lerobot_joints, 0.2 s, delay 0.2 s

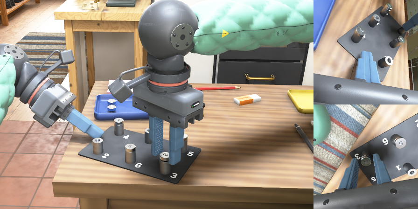R joints 89 49 -87 122 -90 92 160, 637 -152 863, 0 0 -100, 100 6 0, 29. L joints 69 10 -62 65 116 -102 -65, 803 -128 838, -66 -48 -58, -71 64 28, 0. Torso joints 511. Camera 234 258 1227, 65 -62 -43, -69 -73 1
{"right_j1.pos": 88.6, "right_j2.pos": 48.5, "right_j3.pos": -87.3, "right_j4.pos": 121.7, "right_j5.pos": -89.8, "right_j6.pos": 91.7, "right_j7.pos": 159.9, "right_grip.pos": 26, "left_j1.pos": 68.7, "left_j2.pos": 10.2, "left_j3.pos": -62.4, "left_j4.pos": 65.2, "left_j5.pos": 116.0, "left_j6.pos": -102.2, "left_j7.pos": -65.0, "left_grip.pos": 0, "t1.pos": 510.6}

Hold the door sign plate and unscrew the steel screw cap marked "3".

{"right_j1.pos": 88.6, "right_j2.pos": 48.5, "right_j3.pos": -87.3, "right_j4.pos": 121.6, "right_j5.pos": -89.8, "right_j6.pos": 91.8, "right_j7.pos": 159.2, "right_grip.pos": 0, "left_j1.pos": 68.6, "left_j2.pos": 10.3, "left_j3.pos": -62.6, "left_j4.pos": 65.3, "left_j5.pos": 115.7, "left_j6.pos": -102.1, "left_j7.pos": -64.9, "left_grip.pos": 0, "t1.pos": 510.2}
